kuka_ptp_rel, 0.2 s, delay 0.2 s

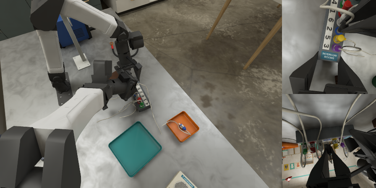R joints 63 25 102 8 129 32, 365 98 66, 81 20 -55, -24 97 0, 13. L joints 4 17 113 48 68 95, 383 172 28, -1 -38 -92, -100 -1 1, 60. Camera 260 -237 606, 20 49 -85, 92 -39 -1

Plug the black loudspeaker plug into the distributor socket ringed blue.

R: PTP_REL {A1 0.00, A2 0.55, A3 0.12, A4 -0.25, A5 0.11, A6 -0.10}
R: GRIP(2.8)
L: GRIP(49.8)
